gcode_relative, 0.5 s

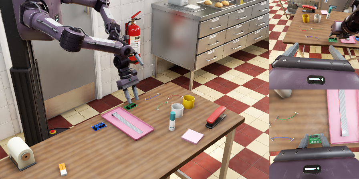R 568 -280 45, 30 -29 -91, -69 -72 0, 40. L 558 -74 137, 58 -58 -57, -71 -70 0, 110. Camera 658 -1655 900, -5 86 -50, 100 6 0

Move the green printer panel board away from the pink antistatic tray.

T1 G91 G1 X1.1 Y-1.4 Z-22.3
